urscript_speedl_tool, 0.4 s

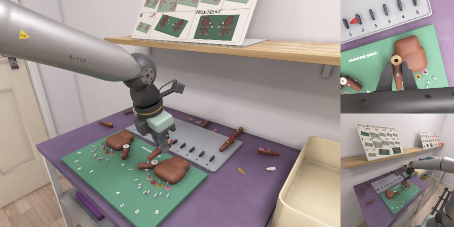R -30 318 478, 18 96 20, 61 5 -79, 16. Base. Camera 414, -1 42 91, 100 2 0

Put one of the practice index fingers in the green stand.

speedl(in_tool([-0.153, 0.009, -0.017, -0.12, -0.57, 0.12]), a=5)
rq_move(254)
set_base([0.000, 0.000, 0.000])
